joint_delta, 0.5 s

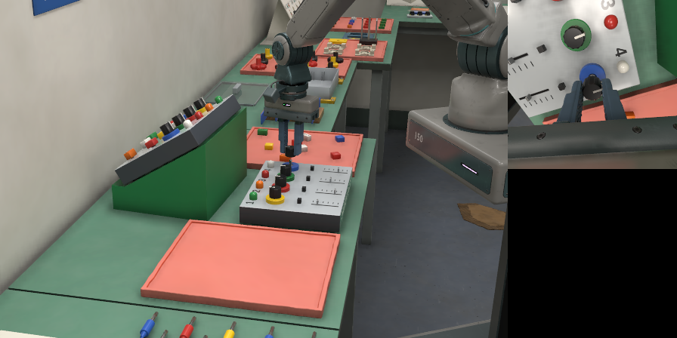R joints -26 49 -57 124 63 45 61, 447 -139 869, 0 -1 -100, 71 -70 0, 22. Torso joints 545. Base. Camera 979 1271 1420, -28 -89 -37, -95 30 0

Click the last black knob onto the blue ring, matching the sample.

R513510519501519487484478 B500500500
